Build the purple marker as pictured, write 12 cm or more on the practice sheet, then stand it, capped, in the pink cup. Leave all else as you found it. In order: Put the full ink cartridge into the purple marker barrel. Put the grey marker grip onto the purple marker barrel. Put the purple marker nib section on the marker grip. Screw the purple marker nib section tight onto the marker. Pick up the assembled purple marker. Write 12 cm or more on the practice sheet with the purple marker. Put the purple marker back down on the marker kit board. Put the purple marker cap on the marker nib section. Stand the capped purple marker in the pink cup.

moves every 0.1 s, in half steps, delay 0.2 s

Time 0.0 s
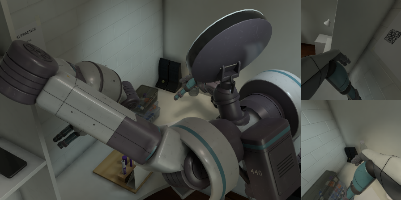C536 R527743600425564520527502596119t521486652i530630654m506630655e640784526 L421711492441565547552486584119t521513652i530370654m506370654e426605417

hold
R500494500e483506489 L500494500e506490501
R500478500e455510469 L500478500e515466501
R500458500502500501500e437500456 L500460500502500501500e523442502
R498444499e431488455 L501444498e529430501
R500438500502500501500e428478461 L502438496502500501500e531426495
R499442502e439472466 L503442499e527432495
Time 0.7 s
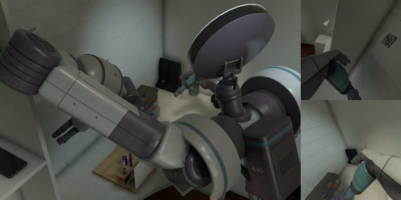C536 R527736600425563520526501596119t521486652i530630654m506630655e632784521 L421705493440564548552486584119t521513652i530370654m506370654e429598417

R500450500e451466468 L502450501e521440499
R500454500e458464467 L500454500e515450496
R500458500e462462464 L500456500500500500500e510456494
R500462500e464462460 L500460500e507462495
R501466498e459462456 L500466500e506468496
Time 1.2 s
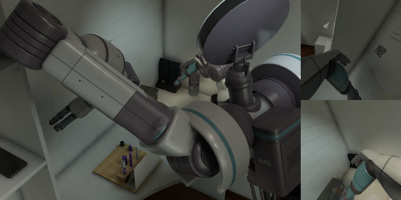C536 R527720600425562520526501596119t521486652i530630654m506630655e615774510 L422689492440564548552485584119t521513652i530370654m506370654e436579416

R501480498e459464447 L498478499498500499500e504474500
R501500498496500498500e462474446 L497498501496500498500e501488507
R500512500e472490462 L499510502497500496500
L499510502
hold
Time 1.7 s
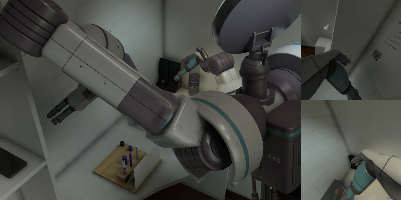C536 R527716599425563519526502597119t521486652i530630654m506630655e606767498 L421685492440565547552486585119t521513652i530370654m506370654e437574417

hold
hold
R501498498 B496500500
B485500500
B469500500
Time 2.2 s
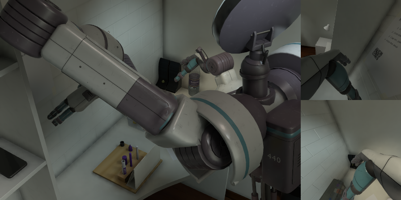C536 R527717599425563519526502596119t521486652i530630654m506630655e606767498 L421685492441565547552486585119t521513652i530370654m506370654e437574416

B455500500
B446499501
B443499501
B446500500
B456500500
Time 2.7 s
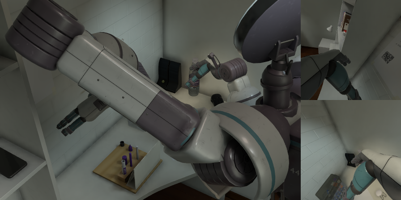C536 R542716581425563519526502597119t521486652i530630654m506630655e621767481 L437684474440565547551486585119t521513652i530370654m506370654e452574398

B471500500
B487500500
hold
hold
hold
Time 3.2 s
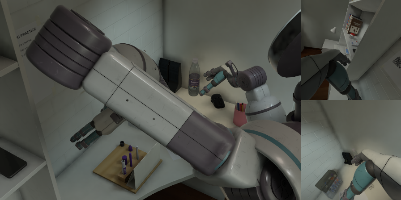C536 R552716571425563519526502596119t521486652i530630654m506630655e630767470 L446685464440565547552486584119t521513652i530370654m506370654e461574388

hold
hold
hold
hold
hold
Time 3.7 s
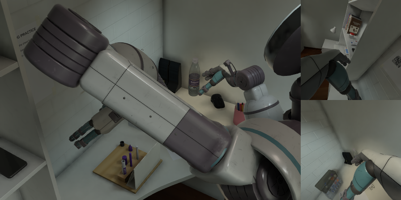C536 R551716572425563519526502596119t521486652i530630654m506630655e629767471 L445685465440565547552486585119t521513652i530370654m506370654e461574388

hold
hold
L501500498
L502502496501498498500
L499506493500496496500
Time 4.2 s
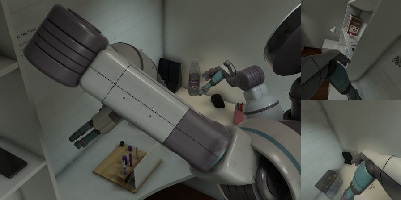C536 R551717572425563519526502596119t521486652i530630654m506630655e629767471 L445685465441565547552486585119t521513652i530370654m506370654e461574388

L497510488499494493500
L499516479498492490500e496500485
L500520473498490486500e496502480
L504522469497488483500e493504474
L506526465499486479500e492506470
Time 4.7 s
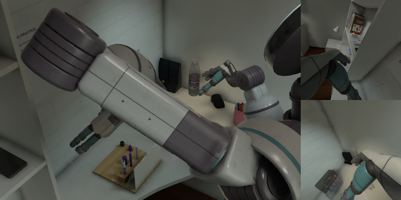C536 R551717572425563519526502596119t521486652i530630654m506630655e629767471 L445688461442569544546484587119t521513652i530370654m506370654e460575386

L508532461501482476500e491512469
R500500500 L509534458500480473500e489514463
L516536457500478469500e489514459
L524538456501476465500e487518454
L530538457503474462500e490518453
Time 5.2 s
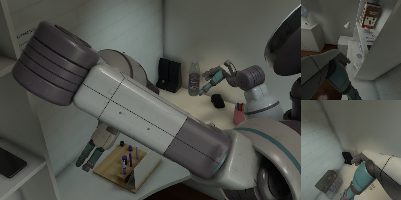C536 R551717572425563519526502596119t521486652i530630654m506630655e629767471 L448696451452580535528476593119t521514652i530370654m506370654e458577379

L535536459506474461500e491518449
L542536465507472459500e488524447
L548534470508470455500e486530442
L553528479512468452500e488532438
L558524486515466452500e488538438
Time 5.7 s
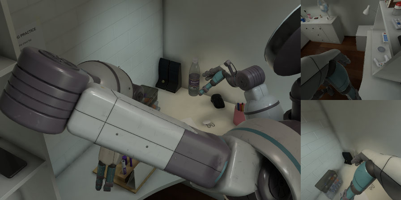C536 R551717572425563519526502596119t521486652i530630654m506630655e629767471 L458706440474592530494467594119t521514652i530370654m506370654e455582366

L560514496516464450500e489538439
L559508506518462449500e489542435
L556500518521460448500e490546433
L552492525524458447500e493550432
L543482534525456448500e494556435
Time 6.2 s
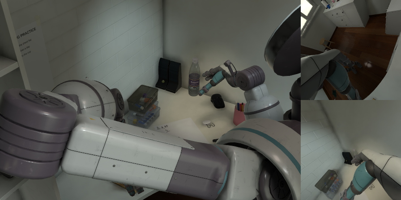C536 R551717572425563519526502596119t521486652i530630654m506630655e629767471 L477711440506591542445468577119t521514652i530370654m506370654e451593347

L534474541527454449500e497558434
L521466548527452449500e497560432
L509462551526452450500e497568437
L493458552526450450500e500570436
L478458549525448452500e504572437
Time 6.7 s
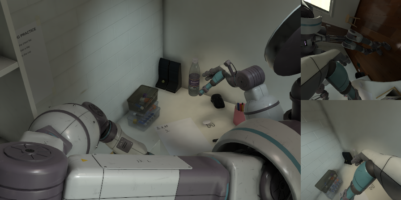C536 R551716572425563519526502597119t521486652i530630654m506630655e629767471 L485703453519572567408489539119t521514652i530370654m506370654e451607331

L464458547524448451500e505572440
L452462543521448452500e505580444
L441464538520448454500e508580446
L434474530517448455500e510578456
L426482524513450455500e510578456
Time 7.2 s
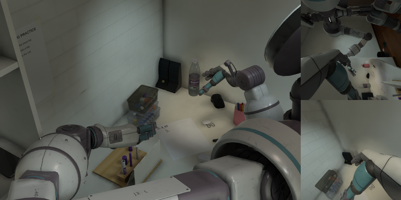C536 R551717572425563519526502596119t521486652i530630654m506630655e630767471 L475691466509552585404527493119t521514652i530370654m506370654e452624318

L422492518511452454500e508582460
L421502511508454455500e513580464
L421514506506456456500e514578467
L424520501505458458500e515576469
L430530497503462457500e517574475
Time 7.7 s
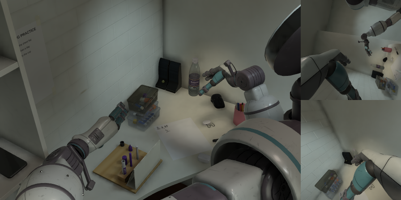C536 R551717572425563519526502596119t521486652i530630654m506630655e630767470 L454690470491546588433563460119t521514652i530370654m506370654e454642309

L438534494500466458500
L444540493500468460500e518570482
L450542493499472462500e516564486
L459546493498476463500e516560486
L468548493497480465500e516560490
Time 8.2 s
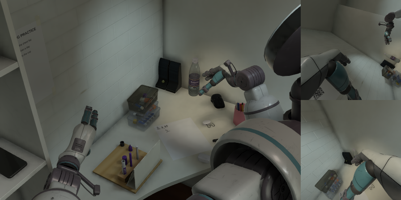C536 R551716572425563519526502596119t521486652i530630654m506630655e629767471 L437699469484552584476580446119t521514652i530370654m506370654e458658304

L474548494496482467500e515554492
L480546495495484469500e514550494
L485544495496486471500e513544495
L489538495499488475500e513540495
L493532497497492479500
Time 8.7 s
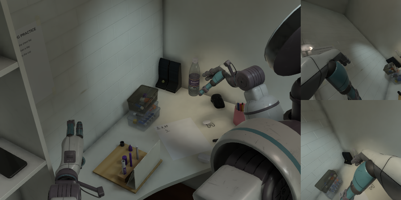C536 R551717572425563519526502596119t521486652i530630654m506630655e630767471 L431712467488559580509581441119t521514652i530370654m506370654e461671302

L496530498498494481500
L498524499499494484500e510530498
L498522499497496488500
L498512499497498492500
L500506500500498496500
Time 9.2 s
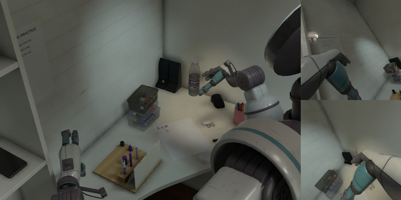C536 R551717572425563519526502596119t521486652i530630654m506630655e629767471 L431720466493562578526577441119t521514652i530370654m506370654e463678302

hold
hold
L498500499500500500500
hold
hold
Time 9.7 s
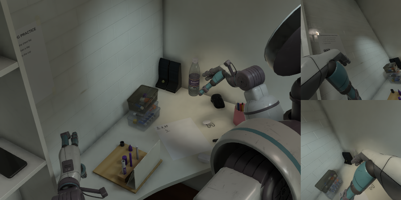C536 R551717572425563519526502596119t521486652i530630654m506630655e629767471 L431720466494562578528576441119t521514652i530370654m506370654e464679302

L500502500499500497500
L502510501499498493500
L503524499499496484500e506520501
L505540498497494474500e508526502
L509552500497494465500e512538503
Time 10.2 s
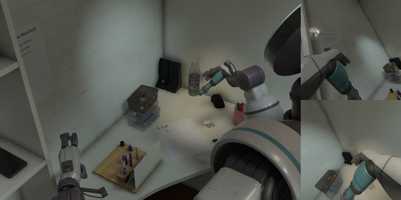C536 R551717572425563519526502596119t521486652i530630654m506630655e629767471 L431722466496563578531574441119t521514652i530370654m506370654e464680302

L518564504497494456500e517554506
L528570507498494450500e521560508
L539568512499496446500
L548566515500500445500
L554560517501502447500
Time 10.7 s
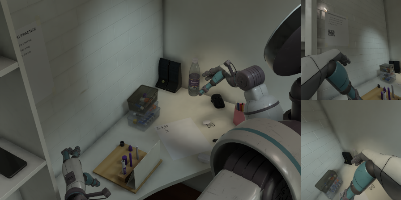C536 R551716572425563519526502596119t521486652i530630654m506630655e629767471 L438739468519562576562553442119t521514652i530370654m506370654e469695304

L556548518502504450500e520552514
L551534518503504457500e510536516
L545526517504504464500e511530514
L535518515502504472500e510526512
L522508509502502483500e507516508
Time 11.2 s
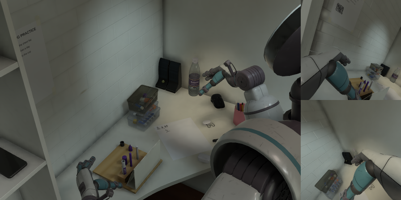C536 R551717572425563519526502596119t521486652i530630654m506630655e629767471 L453750472545546577577524441119t521514652i530370654m506370654e475709307

Le503506504
L502498501
hold
hold
hold
